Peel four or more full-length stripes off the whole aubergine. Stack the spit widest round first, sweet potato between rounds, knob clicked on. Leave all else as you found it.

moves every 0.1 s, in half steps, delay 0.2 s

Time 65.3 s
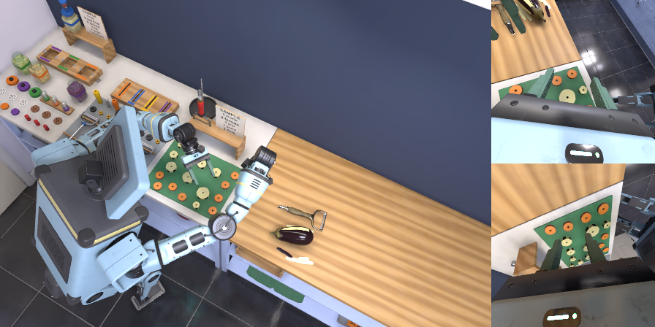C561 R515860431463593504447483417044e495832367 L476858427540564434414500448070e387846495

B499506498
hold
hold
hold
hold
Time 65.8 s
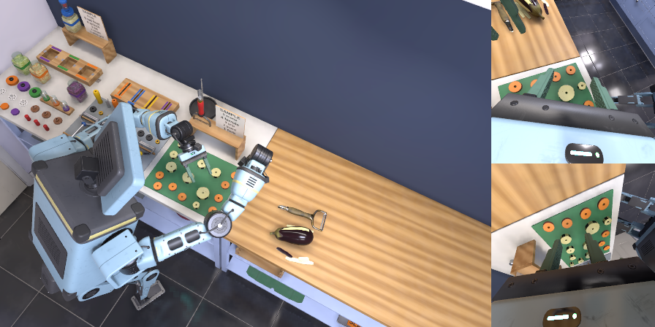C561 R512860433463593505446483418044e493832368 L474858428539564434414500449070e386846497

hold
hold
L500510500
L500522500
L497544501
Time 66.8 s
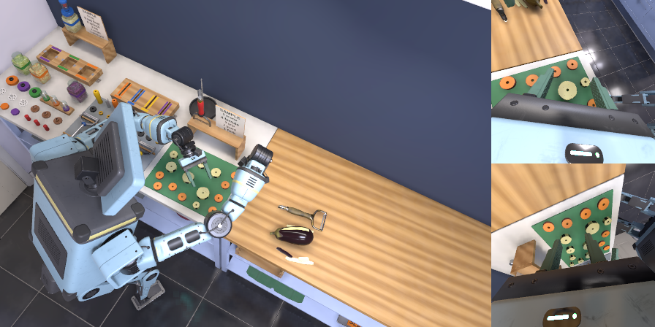C561 R513860432463593505446483418044e493832368 L474874429539564434414500449070e382857496

L498550504
L499530502
L500514500
L500504500
hold
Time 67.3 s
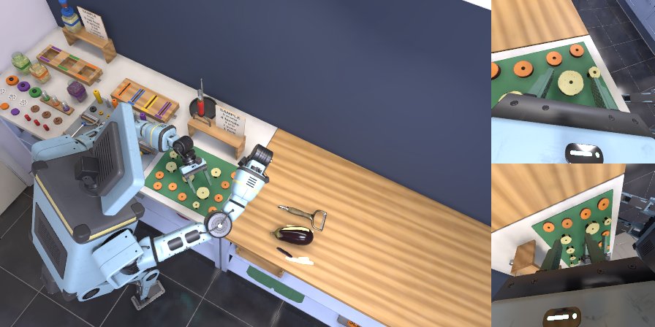C561 R513860432463593505446483418044e493832368 L473888429540564434414500448070e380863495

hold
hold
L502510494
L505520489
L505528489
L504528491
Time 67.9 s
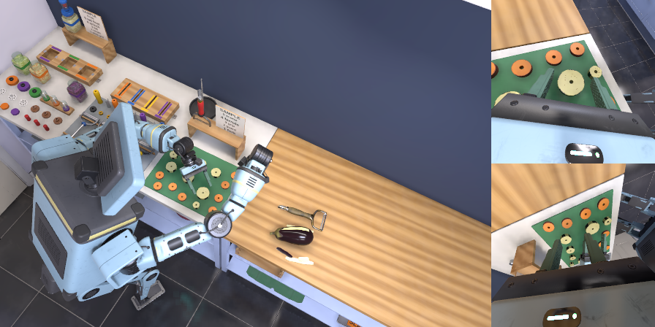C561 R513860432463593505446483418044e493832368 L474890428540564434414500448070e381864494

L502528494
L501526498
L500524500
L500520500
hold
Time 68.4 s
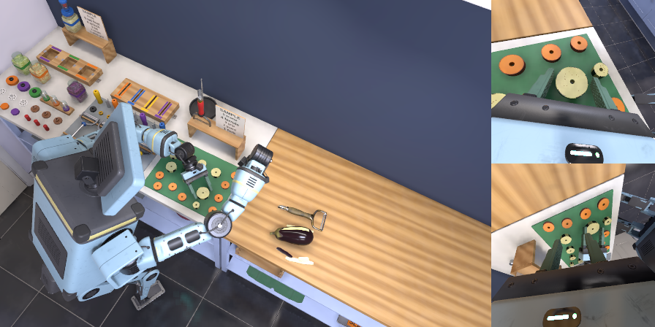C561 R513860432463593505446483418044e493832368 L474898427540564434414500448070e381868493

hold
L500506500
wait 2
L499500502
L499494502502500501495
L500494500
L500496500500500500495
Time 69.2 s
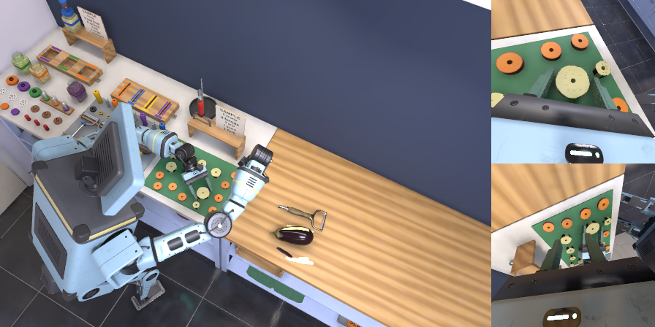C561 R512860432463593505446483418044e493832368 L474898427540564434414500448070e381868493

hold
L500500500500500500495
hold
L500500500500500500495
hold
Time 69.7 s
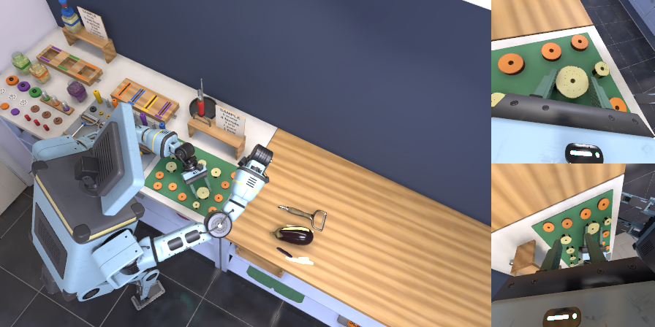C561 R513860432463593505446483418044e493832368 L474897427540564434414500448058e381868493

L500498500
L500488500500500500495
L499472502500498500495
L496448514500496500504
L489430530500492500500
L478430556500486500500
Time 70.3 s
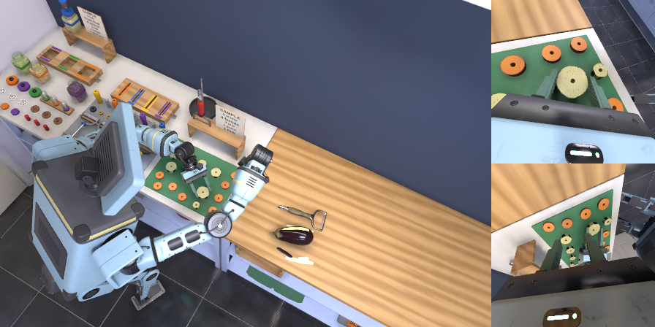C561 R513860432463593505446483418044e493832368 L474893427541564435415500447055e380865494

L470440581500480500500
L467444591500474500500e436464547
L467446591499470502500e433462543
L469444593500470500500e434464537
L469444593500470500500
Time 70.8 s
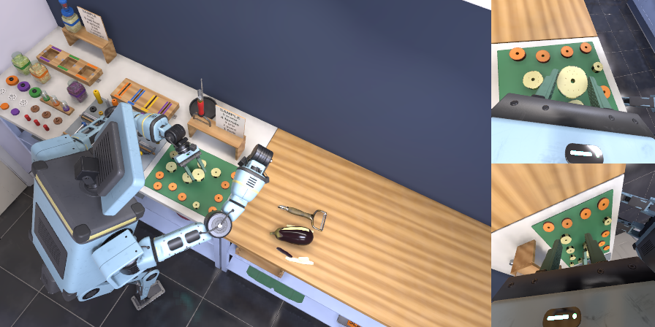C561 R512860433463593505446483418044e493832368 L467876447552564444426500433055e366855506

L469444593500468500500
L467446592500468500500
L467446592500470500500
L466444594500470500500
L466446594500468500500
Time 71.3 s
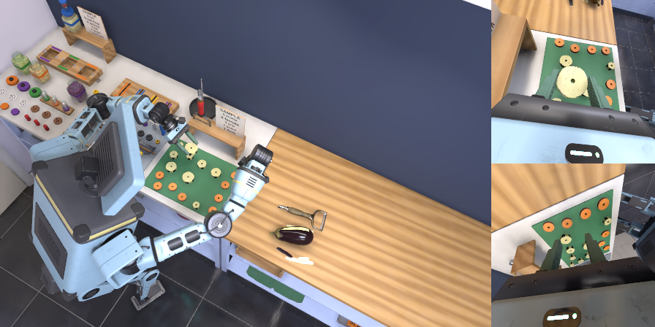C561 R513860432463593505446483418044e493832368 L459860473566564461449500414055e349846513

L466446594500468500500
L466444594500468500500e456464505
L466446594500470500500
L467448597502470501500
L472452599502468501500
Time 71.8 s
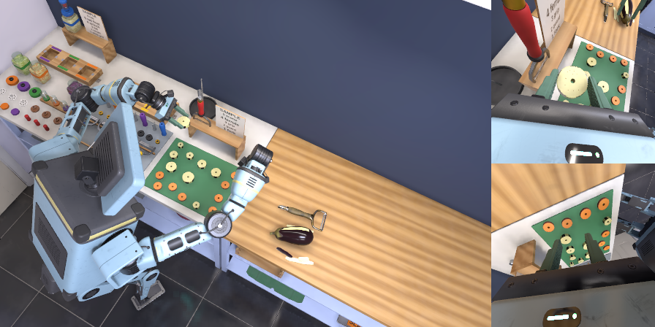C561 R513860432463593505446483418044e493832368 L450845499575564482477500403055e336838515

L479456604500470500500
L487466606500476500500
L503478608500484500500
L517492607500490500500
L525502598
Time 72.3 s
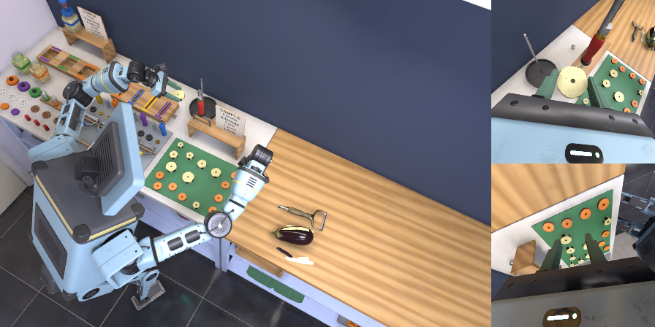C561 R512860432463593505446483418044e493832368 L445834527577564502502500400055e335833516

L529506584
L524506560
L515504535
L506502516
hold
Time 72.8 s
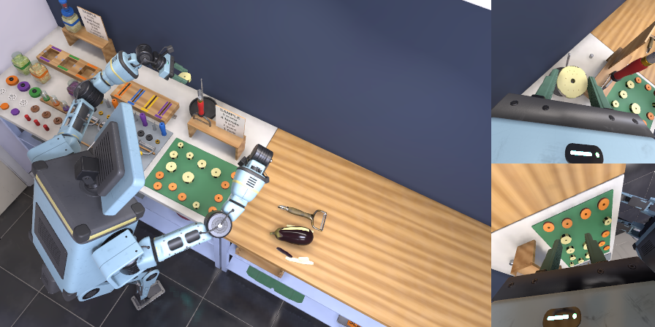C561 R513860433463593505446483418044e493832368 L451834549576564504505499400055e347831515

hold
hold
hold
L511500500
L523500501
L538500503
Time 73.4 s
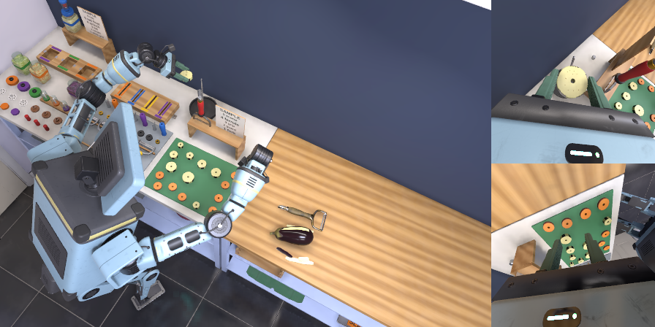C561 R512860432463593505446483418044e493832368 L453834550577564504505500400055e349831514

L548500505
L550500506
L548498505
L541500505
L533502504
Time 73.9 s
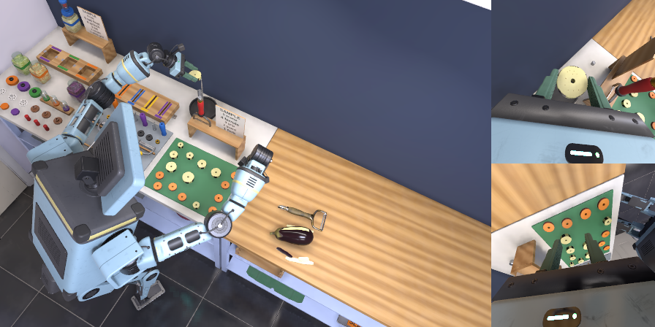C561 R513860432463593505446483418044e493832368 L466834552576564504505499400055e362828511

L518508503
L506514502
L500520500
L498520499
L498518499
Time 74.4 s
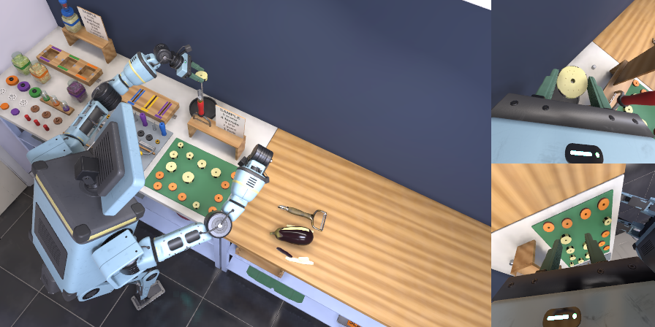C561 R512860432463593505446483418044e493832368 L469837552576564504505500400055e367828509

L500518500
hold
hold
hold
L499520502
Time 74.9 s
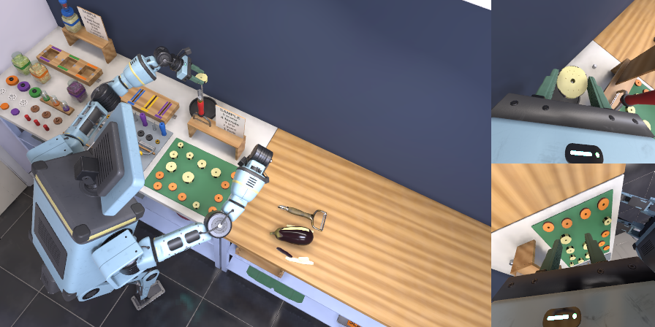C561 R512860432463593505446483418044e493832368 L469840552577564504505500400055e366830510

L499536502
L499562502
L499584502
L500600500
L498608499
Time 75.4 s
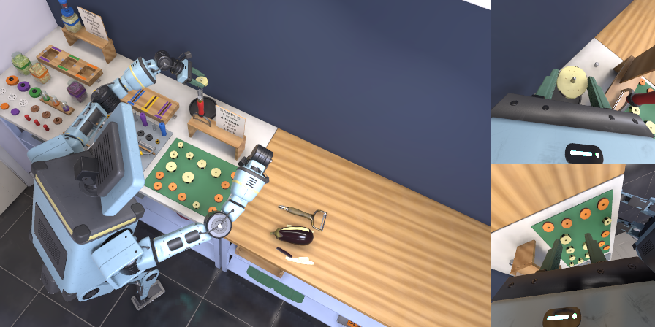C561 R512860432463593505446483418044e493832368 L469850552577563504505500400055e363836511

L497612501
L497612501
L498610499
L498610499
L498602499
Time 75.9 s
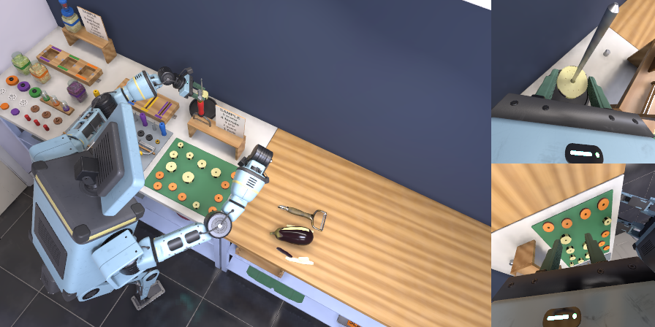C561 R512860432463593505446483418044e493832368 L469875552578563504506500400055e361849510

L497590501
L497570501
L498554499
L498542499501500503500
L497536501
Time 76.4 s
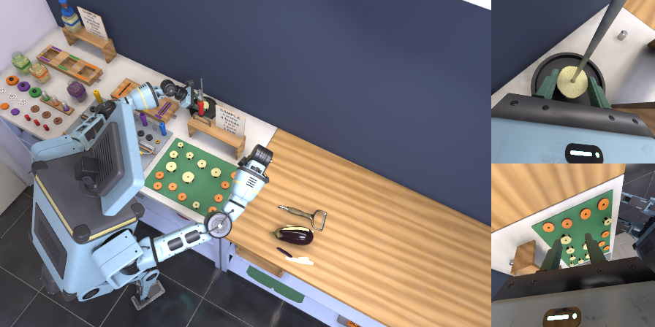C561 R512860432463593505446483418044e493832368 L469894552577563504506500400055e362857507

L497524501
L497522501
hold
hold
L498512499
L498502499498498504512
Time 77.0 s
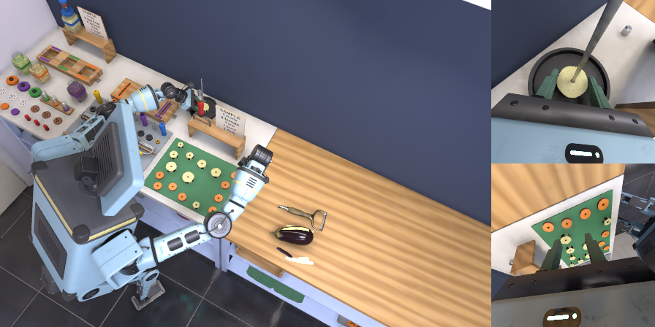C561 R512860432463593505446483418044e493832368 L469896552578563504505500400055e362858506

L498500499
hold
hold
L497498501
L491492501
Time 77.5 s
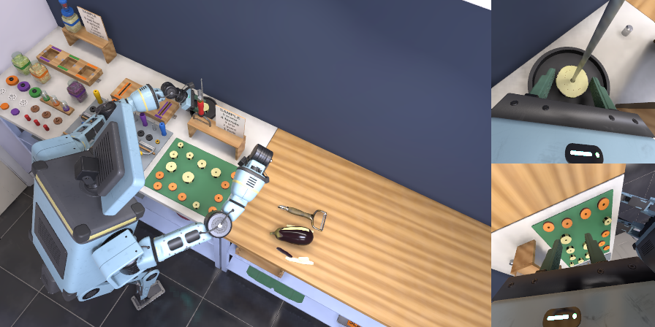C561 R512860432463593505446483418044e493832368 L469896552577564505506500400067e362858507

L480484500
L460468496
L441454490e424478526
L430446476
L431444457499502502495
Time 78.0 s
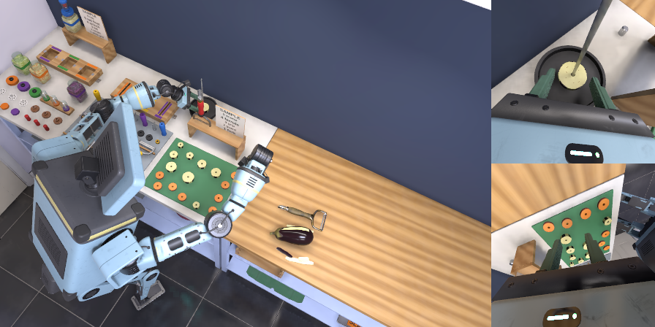C561 R513860433463593505446483418044e493832368 L461889551577564505507500400067e351855511

L442452433
L451460416500504500495
L457466407500506500495
L458468406498506499495
L461468405498508499495
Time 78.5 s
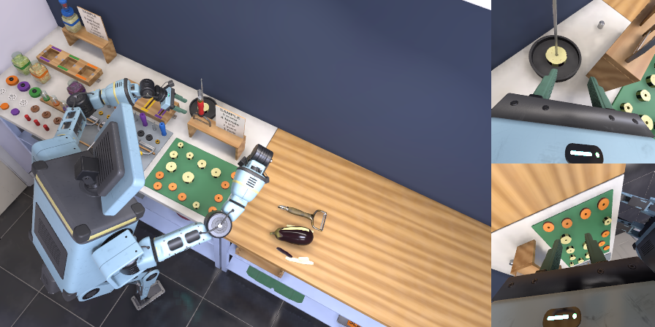C561 R513860432463593505446483418044e493832368 L445877533576564504504501400057e327849513

L463468404500510500496
L474472399500510500500
L488478397497510501500
L515486400497510501500
L539496404500510500500e551510509
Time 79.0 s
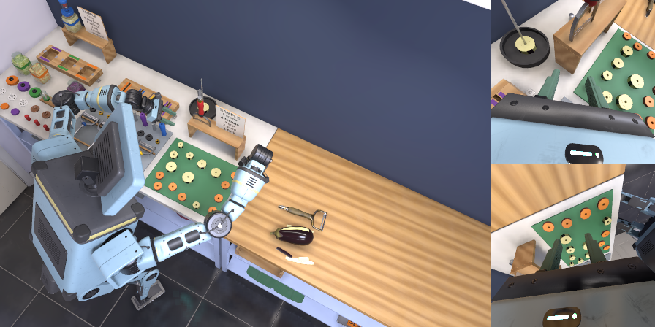C561 R512860432463593505446483418044e493832368 L435869507577564498497500400050e317846512

L564508417500510500500e577518509
L580518430500510500500e593526505
L588524442500510500500e601528498
L591524450500510500500e600526491
L592524453500510500500e598524486
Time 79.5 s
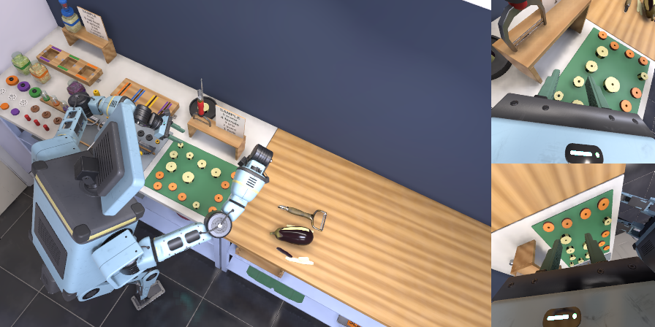C561 R513860432463593505446482418044e493832368 L453872485576564490487500401050e338851513

L590528452500508500500e596522478
L590528452500508500500e593520472
L592524453501510498500e590514467
L590526452501510498500e588512462
L592526453501508498500e586510457
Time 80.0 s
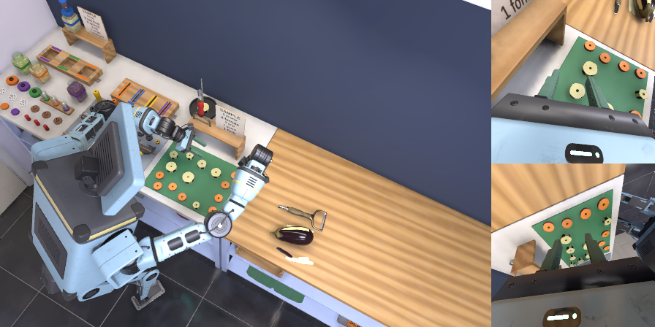C561 R513860432463593505446483418044e493832368 L478879471575565484478500402050e365857506

L592526455500508500500
L590526454500508500500
L584524458500508500500
L572520464500506500500
L550514476501504498500
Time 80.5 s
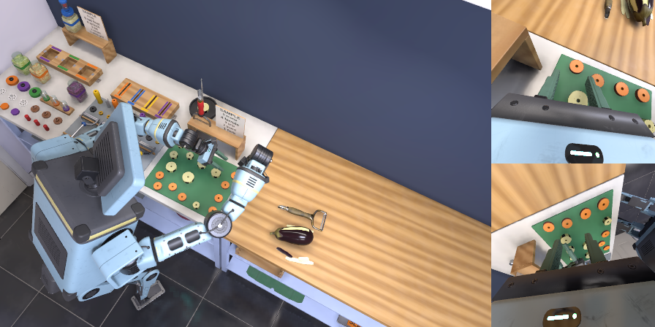C561 R513860432463593505446483418044e493832368 L502886457573565477470500404050e388858492

L530508487
L513504495
L504500500498502499500
hold
L499500502500500500500
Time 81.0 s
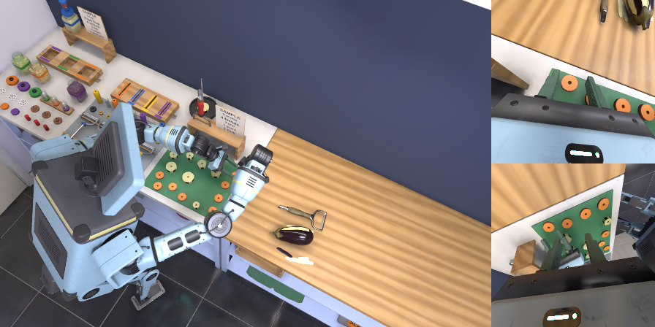C561 R512860432463593505446483418044e493832368 L510888453572564475468500405050e395858485

hold
hold
hold
L503510499
L507522499
L510534498
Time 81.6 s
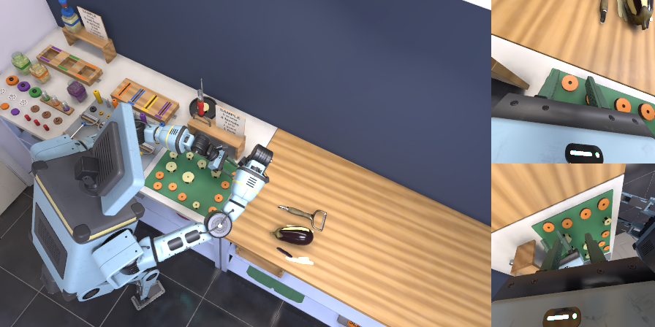C561 R513860432463593505446483418044e493832368 L510888453573564475468500405050e395858485

L510540498
L506536496
L501524498
L500514500
hold
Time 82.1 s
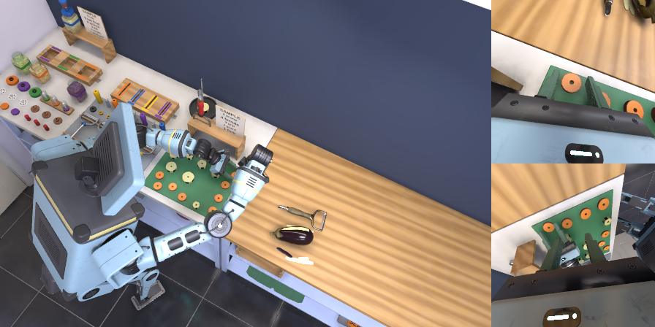C561 R513860432463593505446483418044e493832368 L512897452573564475468500405050e396862481

hold
L500498500500500500495
hold
L500500500500500500495
hold
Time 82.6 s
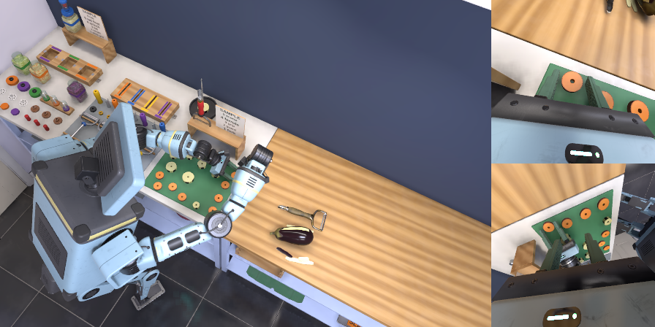C561 R513860432463593505446483418044e493832368 L512898452572564475468500405045e396862481

L500500500500500500495
hold
L500500500500500500495
hold
L500498500500500500495
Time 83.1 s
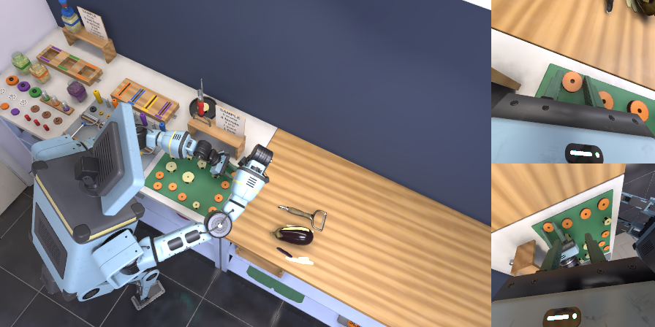C561 R513860432463593505446483418044e493832368 L512898452572564475468500405037e396862481

L498486499500500500504
L499470497
L497444497500498500500
L495420496
L494402498500496500500
L486396503500494500500
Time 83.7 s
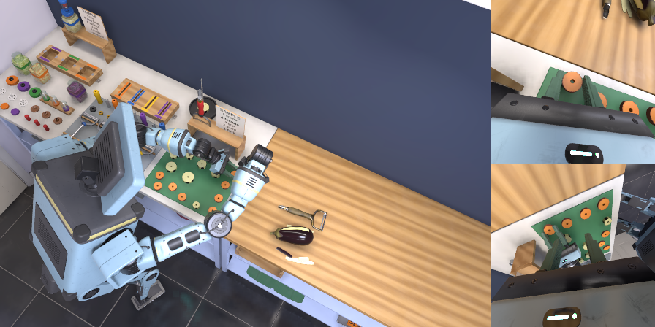C561 R513860432463593505446483418044e493832368 L511886452573564476469500405036e396857484

L466404518500492500500
L447418538500492500500
L431438553500492500500e442472558
L422452560499492502500
L418458563499492502500
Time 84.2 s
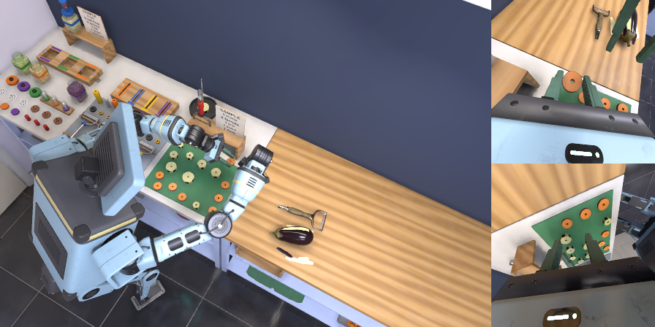C561 R513860432463593505446483418044e493832368 L502864457574564481475500403036e388847495

L418460565500490500500
L418460565500490500500
L418460563499492502500
L418460563499492502500
L418460565500492500500
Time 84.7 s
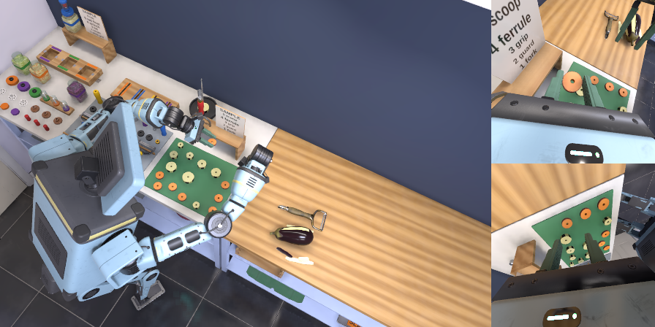C561 R513860432463593505446483418044e493832368 L480852475576564488484500401036e368843508

L418458565500492500500e417478525
L420458564500492500500e420476520
L420458564500490500500
L421460566500490500500
L432462577499492502500
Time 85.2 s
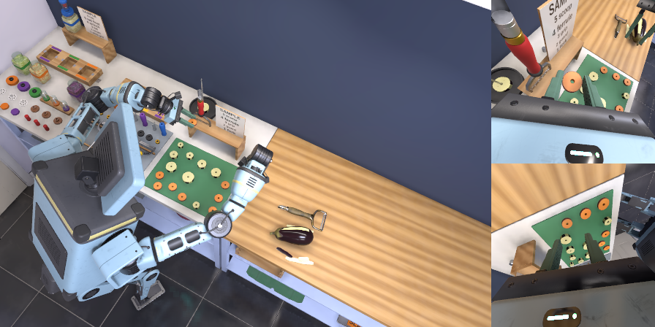C561 R513860432463593505446483418044e493832368 L458840493577564494492500400036e345838515

L447466588499492502500
L475476598500490500500
L502488606500490500500
L533502601500492500500
L555510595500492500500
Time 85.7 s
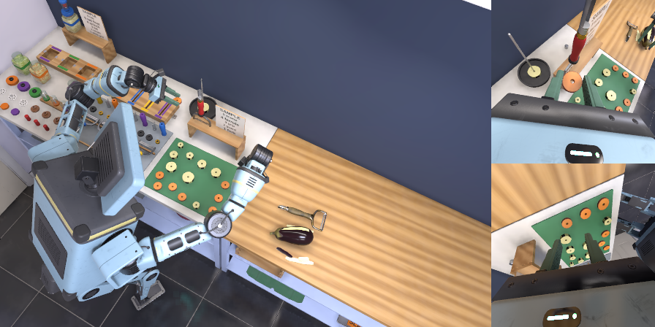C561 R512860432463593505446483418044e493832368 L445832517577564501501500400036e336835515

L565514591
L569514587503496499500
L566516579
L559514569
L541510551
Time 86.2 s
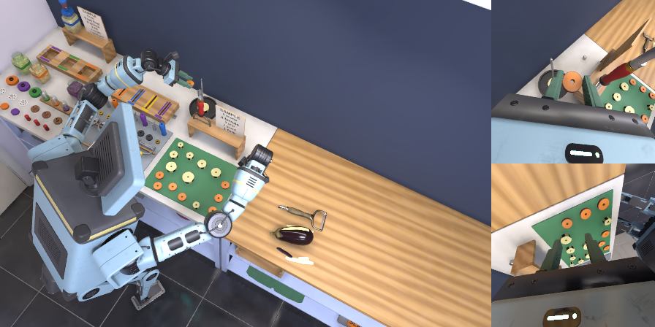C561 R513860432463593505446483418044e493832368 L460835542576564503505499400036e357833513

L527504529
L513502514
hold
hold
hold
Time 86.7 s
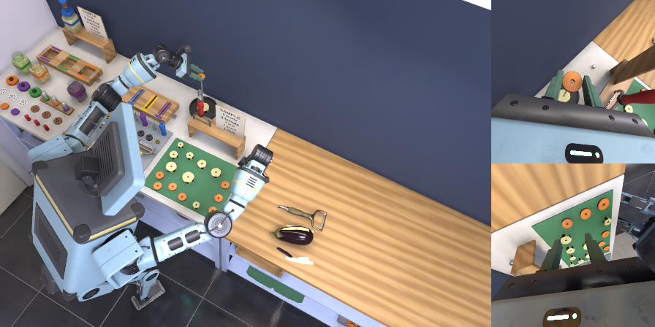C561 R513860432463593505446483418044e493832368 L469836552576564504506500400036e367830509

L500508500
L500514500
L501520503
L501524503
L502530501
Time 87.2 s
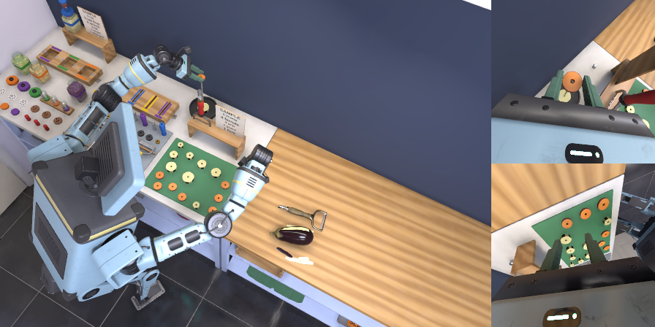C561 R512860432463593505446483418044e493832368 L469839552577564504506500400036e366831510

L501544503
L501568503
L501582503
L499600502
L499614502
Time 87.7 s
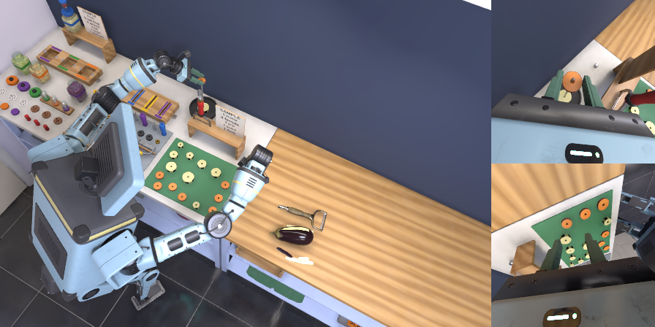C561 R512860432463593505446483418044e493832368 L469847552578563505506500400036e364837510

L499620502
L499620502
L499620502
L497618501
L497612501
